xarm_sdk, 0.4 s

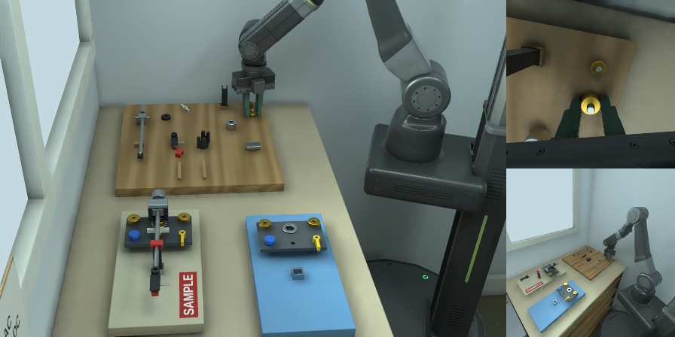R 510 -23 39, -1 0 -100, -81 -58 1, 25. Base. Camera 162 1512 888, 18 -81 -55, -97 -24 4
arm.set_servo_cartesian([510.4, -23.2, 39.0, 179.6, 0.1, -54.4])
arm.set_gripper_position(191)
base.move(0.0, 0.0, 0.0)

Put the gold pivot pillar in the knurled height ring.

arm.set_servo_cartesian([504.0, -7.1, 93.6, 179.8, 0.0, -54.4])
arm.set_gripper_position(4)
base.move(-0.1, 0.0, 0.0)
